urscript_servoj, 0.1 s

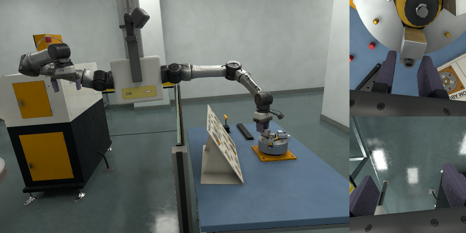R joints 145 66 -119 124 -61 98 -126, 364 -325 463, 0 0 -100, 0 -100 0, 94. L joints 56 89 -80 83 93 -67 17, 367 672 124, -1 0 -100, 40 -92 0, 34. Torso joints 405. Base. Camera 1543 86 628, -95 8 -30, 11 99 -9
servoj([2.5274, 1.1601, -2.0715, 2.1570, -1.0622, 1.7080, -2.2037]) # right
rq_move(0) # right
servoj([0.9842, 1.5525, -1.3969, 1.4486, 1.6162, -1.1670, 0.2963]) # left
rq_move(163) # left
set_torso([0.405])
set_base([0.000, 0.000, 0.0000])

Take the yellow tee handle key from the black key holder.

servoj([1.0031, 1.5999, -1.3669, 1.5069, 1.6150, -1.2146, 0.3026]) # left
